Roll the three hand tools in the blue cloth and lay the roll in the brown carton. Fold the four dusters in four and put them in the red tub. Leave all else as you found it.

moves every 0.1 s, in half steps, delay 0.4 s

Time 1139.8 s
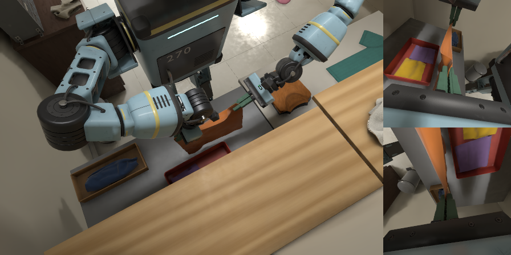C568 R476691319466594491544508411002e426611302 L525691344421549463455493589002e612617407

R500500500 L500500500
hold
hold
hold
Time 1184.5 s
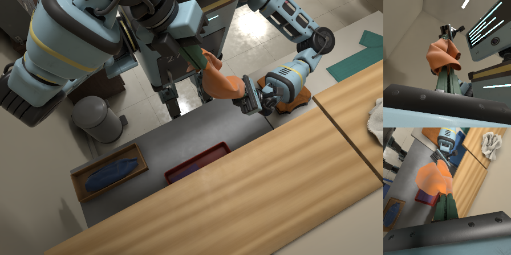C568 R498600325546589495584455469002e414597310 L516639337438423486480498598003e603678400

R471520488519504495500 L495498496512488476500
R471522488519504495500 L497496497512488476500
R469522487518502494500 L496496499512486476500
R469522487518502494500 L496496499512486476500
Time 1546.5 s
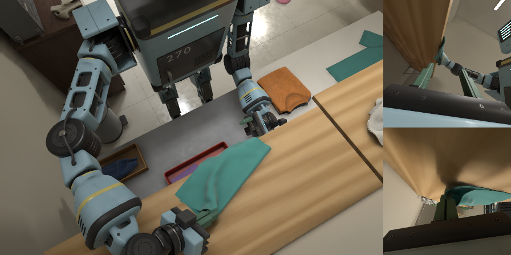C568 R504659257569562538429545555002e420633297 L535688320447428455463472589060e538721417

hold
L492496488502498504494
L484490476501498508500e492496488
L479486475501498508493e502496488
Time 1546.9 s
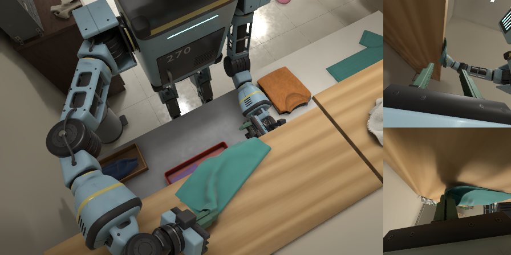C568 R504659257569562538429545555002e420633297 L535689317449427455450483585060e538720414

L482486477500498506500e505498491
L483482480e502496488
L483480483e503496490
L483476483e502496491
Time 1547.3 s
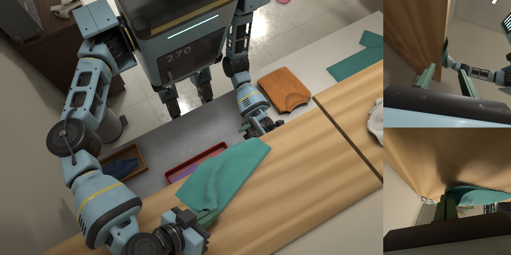C568 R504659257569562538429545555002e420633297 L534688315450426455450482584054e537720412

L484476484502500501500e499498492
L485470487e504498493
L485470490e505496494
L491482495
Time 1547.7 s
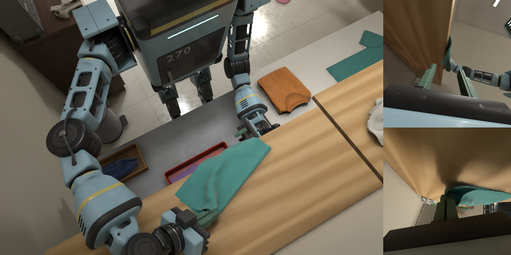C568 R504659257569562538429545555002e420632297 L530684310453424454450480584049e537719410

hold
hold
hold
L500500500500500500494
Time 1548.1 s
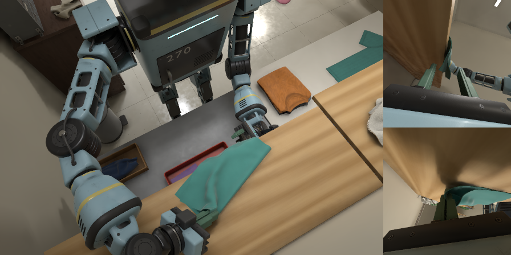C568 R504659257569562538429545555002e420632297 L526678307454424454450480584049e538718408

L497498500
L493494502500500500494
L492492504
L492492501500500500494
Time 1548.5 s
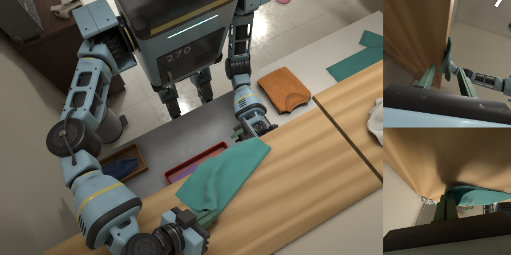C568 R504659257569562538429545555002e420633297 L526677306454424454450479584049e538718408

L492492501
L492492501e502502501
L492492501e506502502
L493492499e504500501
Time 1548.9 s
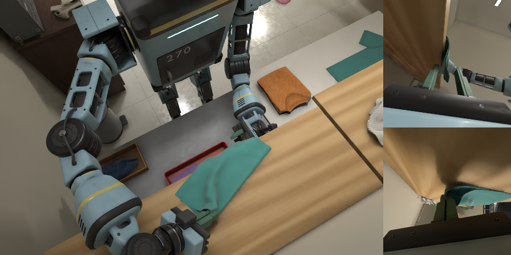C568 R504659257569562538429545555002e420633297 L524675307454424454450479584032e537719409

L493492499
L494494500
hold
L500500500
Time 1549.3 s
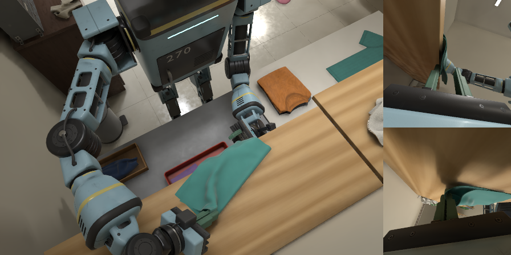C568 R504659257569562538429545555002e420633297 L522674307454424454450479584032e537719409

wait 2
L500500500500500500494
L503500500
L504498501
L504498501500500500495
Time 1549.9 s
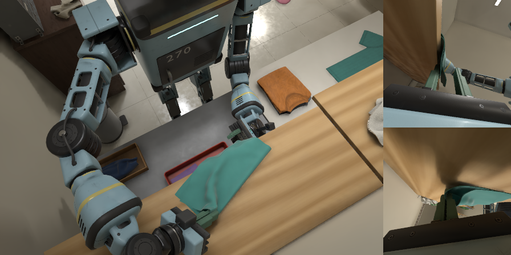C568 R504659257569562538429545555002e420633297 L522673307454424454450479584032e537719409

L504498501
L504500501
hold
hold
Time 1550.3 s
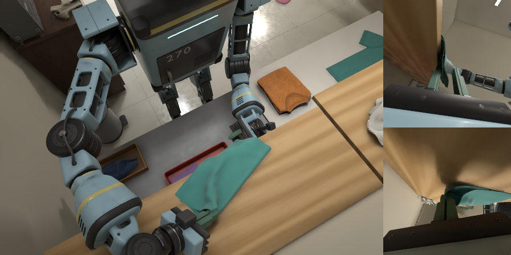C568 R504659257569562538429545555002e420633297 L522672307454424454450480584021e537719409

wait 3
L500500500500500500494
hold
L500500500500500500494
hold
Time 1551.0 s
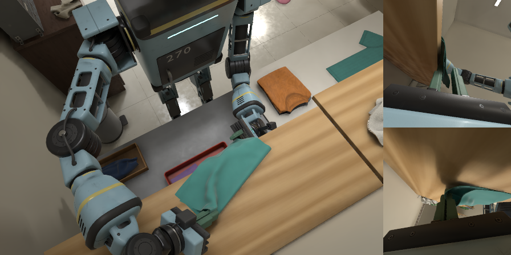C568 R504659257569562538429545555002e420633297 L523672307454424454450479584021e538719409

L500500500500500500497
hold
L500500500500500500497
hold
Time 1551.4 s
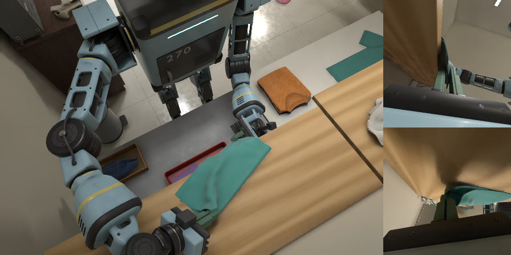C568 R504659257569562538429545555002e420633297 L523672307454424454450479584011e538719409

hold
hold
hold
L500500500500500500504
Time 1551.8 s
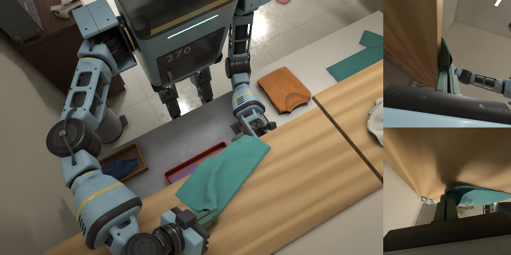C568 R504659257569562538429545555002e420633297 L523672307454424454450480584003e538719409

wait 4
R490492518497496495500 L490494521501500496500
R483484536492494491500 L482488543505500491500
R478478544489492488500 L479482550507500488500
R478476544489492485500 L483482546507502488500e527512549
R478478542489490485500 L489482535505500488500e533508535
R478478539487488487500 L492480528502498486500
R475474536486488486500 L492474525499496483500
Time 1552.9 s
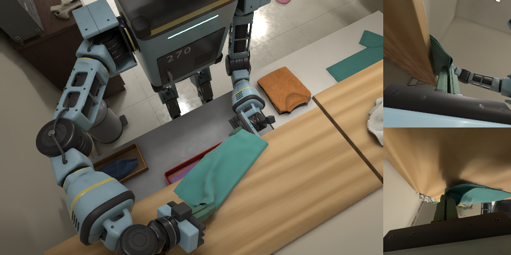C568 R502656262570560538430550551002e414633298 L520671313450428452449479583003e538720414

R470470535486488486500 L494470523498494480500
R469470534486486486500 L496468520498494480500
R467470533486486486500e459496518 L497468519497496482500
R467474530486486486500 L499468517497494482500
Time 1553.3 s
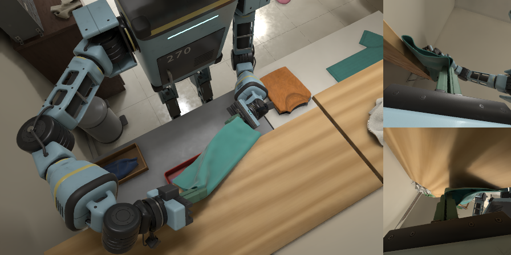C568 R498652270573557538432561541002e401634300 L518667320445434449447481582003e545722423

R466478529484486484500 L499468517498494480500
R467486533484486484500 L498468514501496480500
R470492532485488487500 L498470514504498480500
R472496534485488487500 L497472513510500479500e603452490
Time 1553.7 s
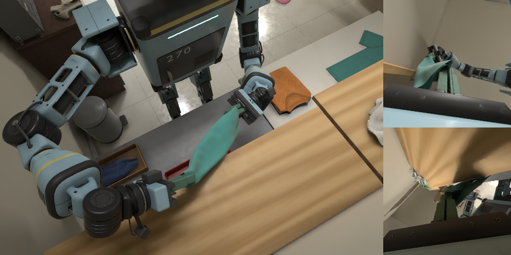C568 R490645278576552539437573526002e391634304 L517659325437443448441492580003e554721425

R472498534485488487500 L497474513514502478500e621432484
R472498534485490487500 L498472514515504479500e622414479
R472500534485490487500 L500472513515504479500
R470498535485490487500 L498472512515504479500
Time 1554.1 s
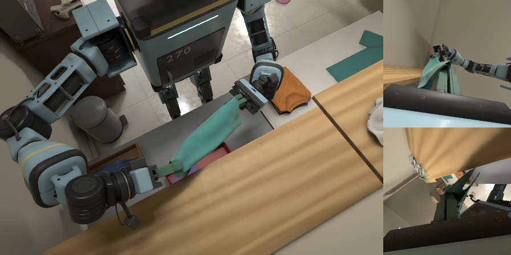C568 R483642285578548540444582511002e382635309 L516652328430454445438500578003e569717424

R472500534485490487500 L498474512517504480500
R476500532485490487500 L498476512517504480500
R479500532485488487500 L499480510516502477500
R481500529485488487500 L498484509516502477500e530440480
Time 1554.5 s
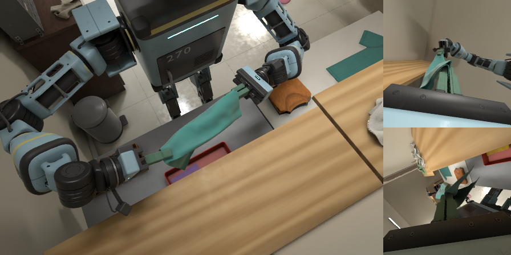C568 R477642293580545540452588496002e374637315 L516646331423473442440501580003e595699420

R484500526485490487500 L499488507517502480500
R488504521485492490500 L499494507517504480500
R490508521484492491500 L498498506515504479500
R492514522484492491500 L499500504514502478500
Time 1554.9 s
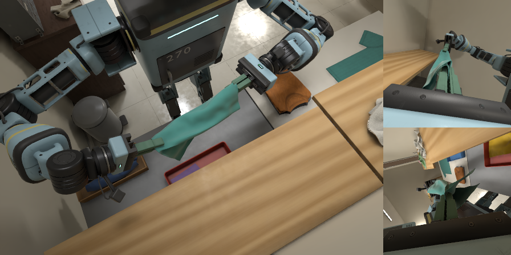C568 R472642299581543541461590484002e367639321 L515641333419490442442501581003e607681416

R495520522486492491500 L499500504515502476500
R498524522488492493500 L499500504515502476500
R499530520485492493500 L499500504514504478500
R502536520485492493500 L499500504514504478500
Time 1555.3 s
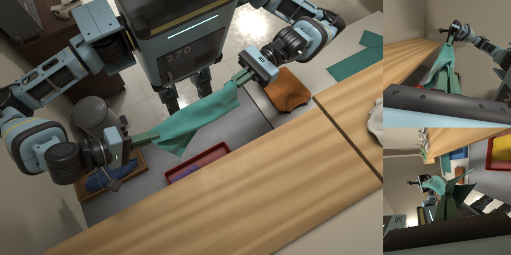C568 R469643305581541541471590469002e363639325 L515640335418513444444500583003e611670411

R503538521486492491500 L499500504514502478500
R503538521486494491500 L499502504514502478500
R503540518485494493500 L500502506514502478500
R507540516485492493500 L502504504516502477500
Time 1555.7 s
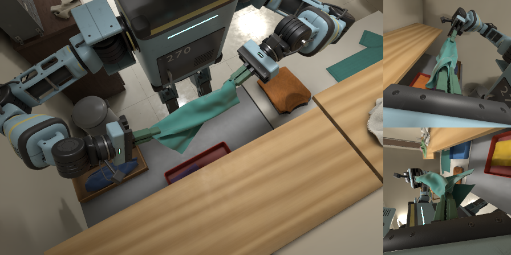C568 R468649309581540542478588457002e360640328 L515640336421533448446501584003e612661406

R510540516485492493500 L500504503516502477500
R510538513485494493500 L500504503514504478500
R509534511486494491500 L502504504514504478500
R512532510490494494500 L502504504514502478500
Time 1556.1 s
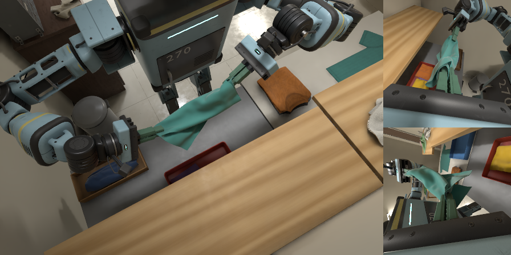C568 R469658314582540542486584447002e358641331 L514640337428551454447501585003e611652399

R515530510493496496500 L502504501512502476500
R516530509494498498500 L502504501512502476500
R516530509494498500500 L500504503514502478500
R518530510493498499500 L499504502512502476500
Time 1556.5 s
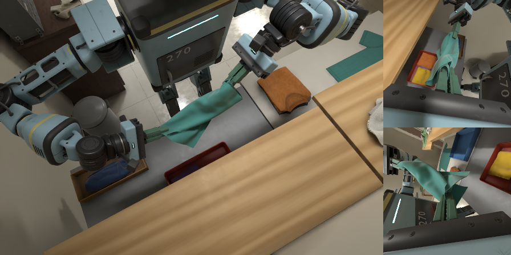C568 R472666317582539542494579438002e358642331 L515641338437568462449500586003e608643393

R521528512494498498500 L497504500512502476500
R521528512494498498500 L497502500512502476500
R521528512494496498500e514504483 L497502500512504476500e469458474
R522528514494496498500 L497502500512504476500
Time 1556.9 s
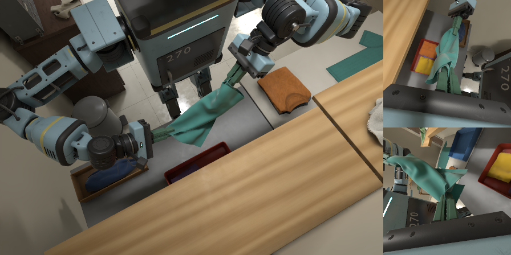C568 R475672318582540542496576435002e360644328 L515642338448580470450500587003e604635387

R525528513494498498500 L497502500514502478500
R527530515494498498500 L496502499514502478500
R525528513494498498500 L494502498512502476500
R527528515494498498500 L494502498512502476500
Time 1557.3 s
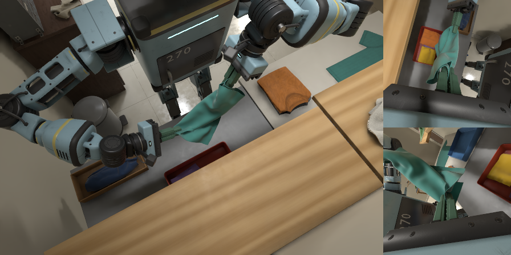C568 R480679322581540542500573431002e363646325 L514643338465591480453501588003e597626381

R525524513496498499500 L496500499511502478500
R516516509497498500500 L498502499507502485500
L500500500
hold
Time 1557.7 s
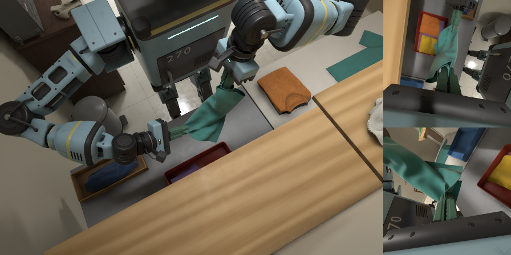C568 R485684324581540542502570429002e367648321 L513643338479597489454500589003e589619375

hold
hold
hold
hold
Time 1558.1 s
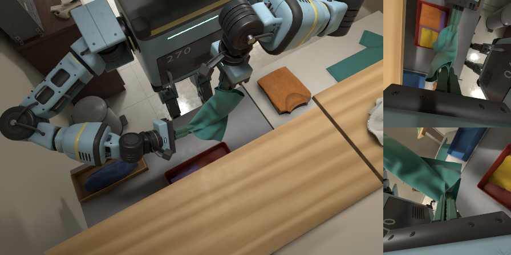C568 R489688326581541542503569427002e370651318 L512644338490599495455500589003e584616372

hold
hold
hold
hold
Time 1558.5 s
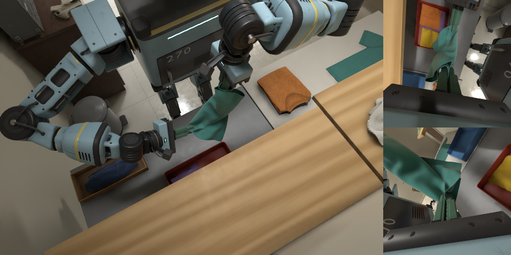C568 R489688326581541542503569427002e370650318 L513644338490599494455500589003e584616372

hold
hold
R500500500500500500528
hold
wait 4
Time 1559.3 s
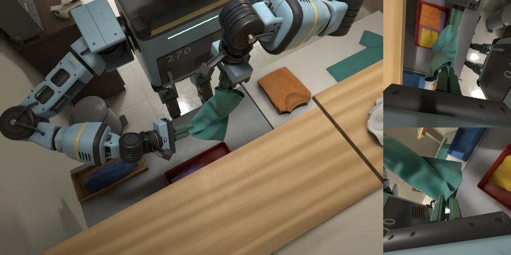C568 R489688326581541542503569427018e370650319 L513644338490599494455500589003e584616372

hold
hold
hold
hold
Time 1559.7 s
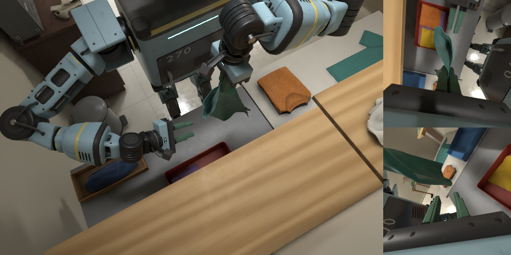C568 R489688326581541542503569427030e370650319 L513644338490599494455500589003e584616372

hold
hold
hold
hold
